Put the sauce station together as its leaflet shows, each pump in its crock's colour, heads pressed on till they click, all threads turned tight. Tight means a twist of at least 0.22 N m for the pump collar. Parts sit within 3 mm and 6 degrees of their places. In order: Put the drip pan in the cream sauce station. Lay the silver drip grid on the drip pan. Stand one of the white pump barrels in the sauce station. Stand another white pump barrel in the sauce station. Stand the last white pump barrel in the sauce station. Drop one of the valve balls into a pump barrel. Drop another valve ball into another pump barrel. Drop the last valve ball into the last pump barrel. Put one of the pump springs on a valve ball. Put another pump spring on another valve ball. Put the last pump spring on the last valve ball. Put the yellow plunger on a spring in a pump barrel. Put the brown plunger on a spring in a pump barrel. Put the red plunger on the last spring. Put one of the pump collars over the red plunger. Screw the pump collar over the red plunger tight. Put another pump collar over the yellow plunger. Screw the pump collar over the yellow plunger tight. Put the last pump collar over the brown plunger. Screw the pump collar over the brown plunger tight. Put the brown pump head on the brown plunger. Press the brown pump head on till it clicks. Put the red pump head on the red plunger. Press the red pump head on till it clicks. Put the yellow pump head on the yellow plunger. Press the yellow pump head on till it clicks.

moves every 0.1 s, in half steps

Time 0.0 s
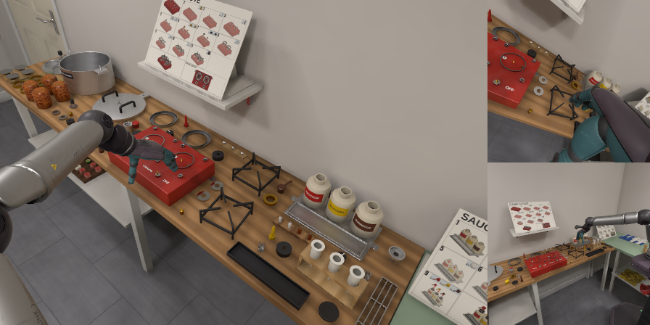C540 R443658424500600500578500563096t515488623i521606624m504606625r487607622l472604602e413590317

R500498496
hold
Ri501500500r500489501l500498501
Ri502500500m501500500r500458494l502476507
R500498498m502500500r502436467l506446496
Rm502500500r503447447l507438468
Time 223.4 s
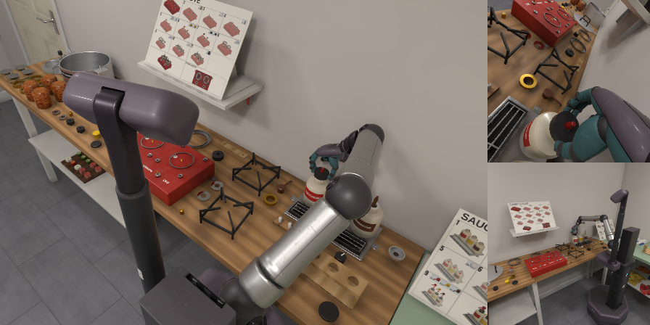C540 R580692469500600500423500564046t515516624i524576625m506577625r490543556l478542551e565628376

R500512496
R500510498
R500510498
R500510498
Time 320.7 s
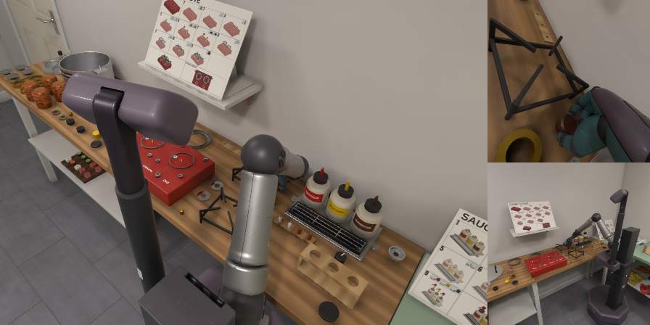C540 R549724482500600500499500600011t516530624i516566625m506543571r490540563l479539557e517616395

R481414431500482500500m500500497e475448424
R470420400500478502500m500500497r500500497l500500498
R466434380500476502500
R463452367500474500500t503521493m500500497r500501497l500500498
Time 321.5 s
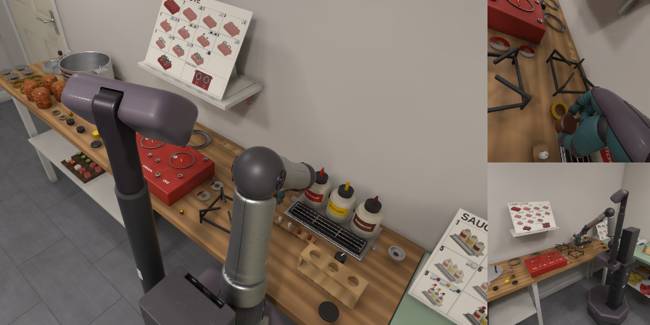C540 R539707447500600501475499597011t515530624i517566625m506544564r491541557l479541552e513601363

R459508355498474500500
R457520357498474502500
R459534361498474502500r500502499l500501499
R462556375500474502500
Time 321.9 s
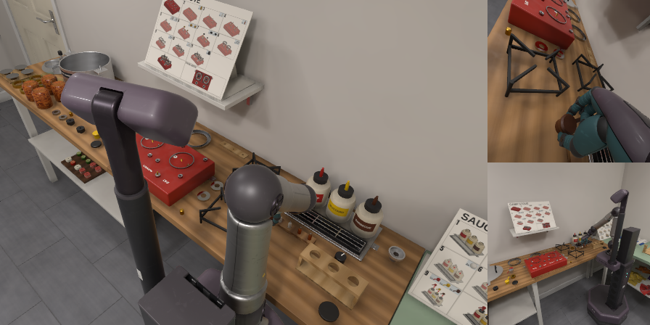C540 R534709428500600501463499593011t515530624i517566625m506545563r490542557l478541551e510599347

R469572394500476500500
R479580426500480500500
R489574457
R495552482498492500500
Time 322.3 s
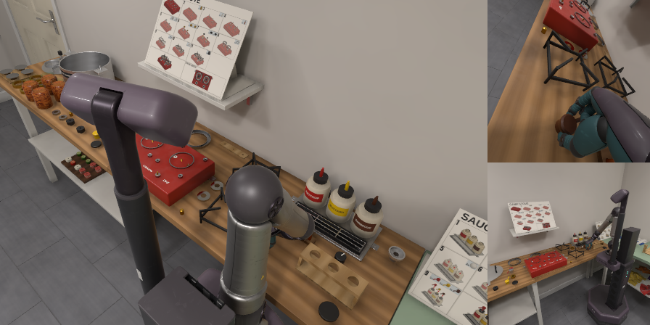C540 R529721412500600501451499587011t515530624i517566625m506545563r490543556l478542551e511599350

R498530494
hold
hold
Rt504521493
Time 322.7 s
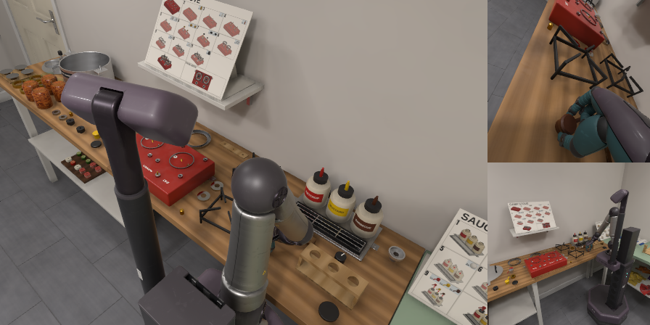C540 R529725411500600500450500586011t515530624i517566625m506545563r490543556l478542551e513600354

hold
hold
hold
hold
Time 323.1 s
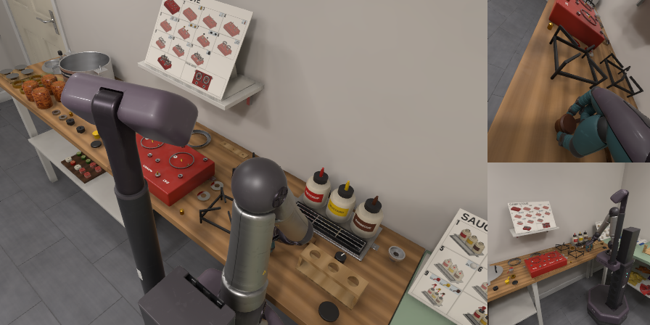C540 R529725411500600500450500586011t517530624i517566625m506545563r490543556l478542551e513600355

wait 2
R500504500
R500508500
R500512500
R500510498
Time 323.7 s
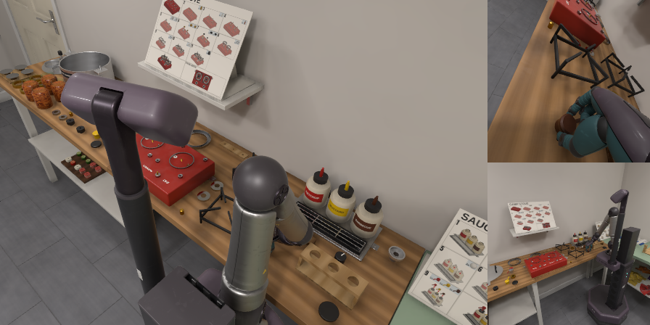C540 R529726411500600500450500586011t517530624i517566625m506545563r490543556l478542551e513600356

R500508498
Rt501516495i501484495
Rt500505499i500494499
Rt500499500i500501500
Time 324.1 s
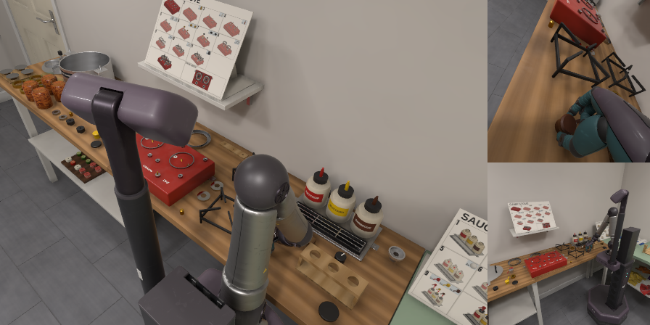C540 R529727411500600500450500586012t517529624i516567625m506545563r490543556l478542551e514600357

Rt500497500i501503500
Rt500495500i501505500
Rt499489500i500510500m500499505r500498504l500498504
Ri499508500m500500506r500499503l500499503
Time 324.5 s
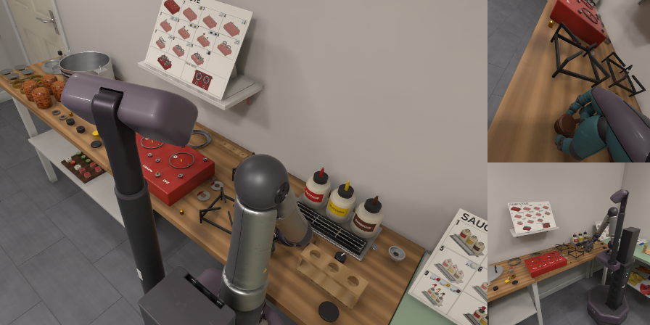C540 R529727411500600500450500586020t517524624i517572625m506544564r490543556l478541551e514600357

Rt499493500i499504500m500501507r500498507l501498506
Rt499498500i499500500m500500506r500500504l501499503
Rm500499505r500500504l500500502
Rr500500502l500500502
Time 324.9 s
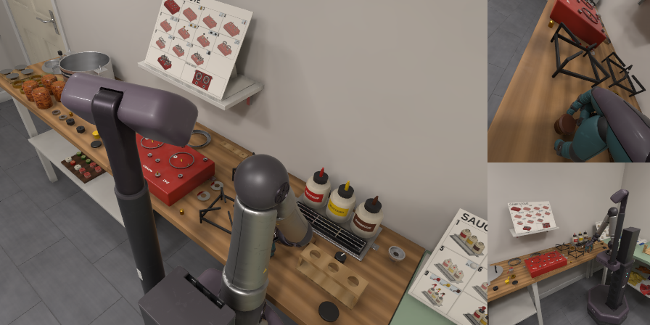C540 R529727411500600500450500586028t515517624i515576625m506543573r490541563l478540556e514600357

Rm500500502r500500502
Rr500500502
R500498498r500500502l500500502
R500486498r500499501
R500472498r500499501
R502460498l501500501
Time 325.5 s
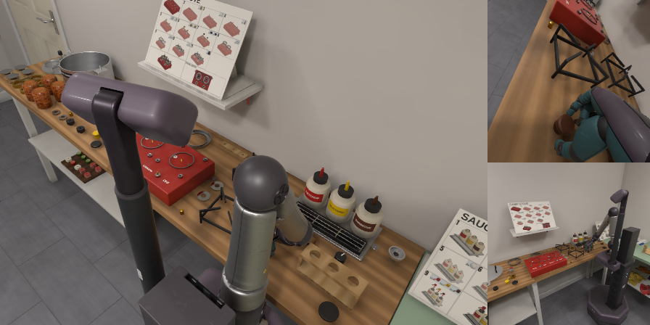C540 R529725411500600500450500586028t515517624i515576625m506544574r490541566l478539559e513600355

R502458498
R500468498
R500482498
hold
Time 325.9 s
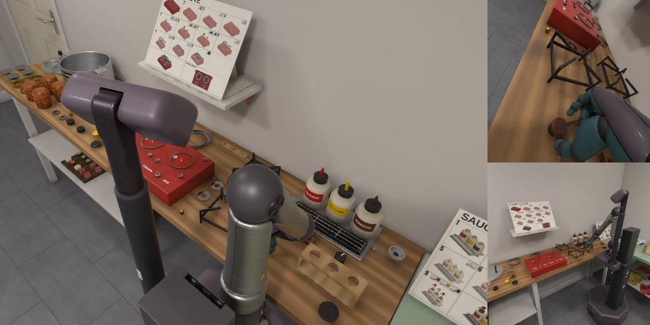C540 R529720411500600500450500587028t515517624i515577625m506544574r490540566l479539560e510599349

hold
hold
hold
Rt500497501i500504501m500500504
Rt500488502i503514502m499505523
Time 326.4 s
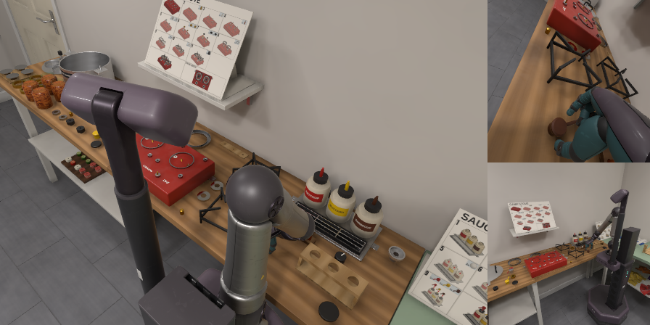C540 R529720411500600500450500586031t515516625i515579626m506544576r490540566l479539560e510599349

Rt500478501i505520501m499525543
Rt500475498i508522498m500549544
Rt500482497i506516497m501552529
Rm502538509
